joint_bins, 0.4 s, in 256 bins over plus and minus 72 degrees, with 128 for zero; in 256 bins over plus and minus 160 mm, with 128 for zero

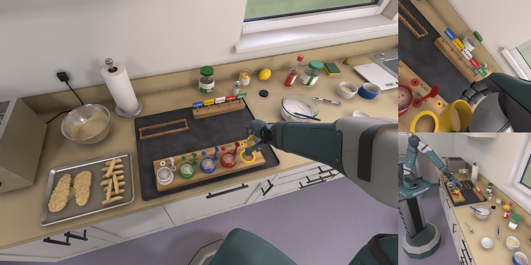R joints -39 13 129 0 -13, 424 305 140, 11 -9 -99, 65 76 1, 49, tips 15 13 124, 24 77 125, 7 78 125. Torso joints 707. Base. Head 40 55. Camera -5 219 738, 44 37 -82, 64 -77 0

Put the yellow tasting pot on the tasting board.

128 142 131 111 128 92 128 128 128 128 128 128 128 128 128 128 128 128 128 128 128
